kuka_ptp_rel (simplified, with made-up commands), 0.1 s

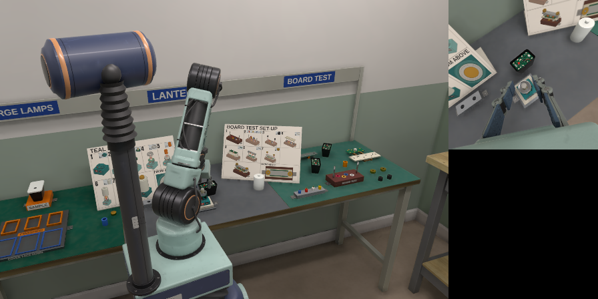R joints 54 27 29 136 -148 20 -38, 466 -227 119, 52 -27 -81, -46 -89 0, 47. Torso joints 376. Base. Camera -796 200 907, 83 -35 -42, -40 -92 -2

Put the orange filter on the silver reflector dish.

PTP_REL {A1 -0.24, A2 -0.94, A3 -0.38, A4 -0.07, A5 0.35, A6 -0.98, A7 -0.09}
